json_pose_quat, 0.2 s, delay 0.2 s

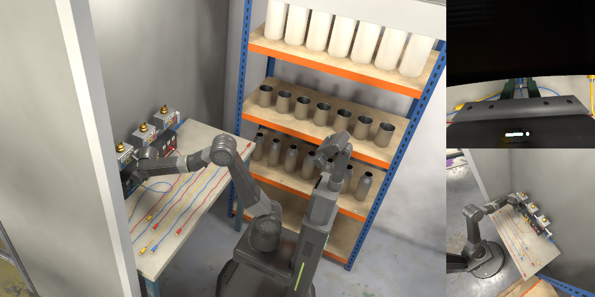R 688 146 867, 37 0 -93, 0 -100 0, 24. Base. Camera -249 1150 2256, 33 -68 -66, -88 -47 4
{"arm": {"position": [0.688, 0.146, 0.867], "rotation": [0.000, -0.982, 0.001, -0.190], "gripper": 0.024}, "base": [0.000, 0.000, 0.000]}

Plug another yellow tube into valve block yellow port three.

{"arm": {"position": [0.665, 0.137, 0.897], "rotation": [-0.003, -0.982, 0.014, -0.189]}}
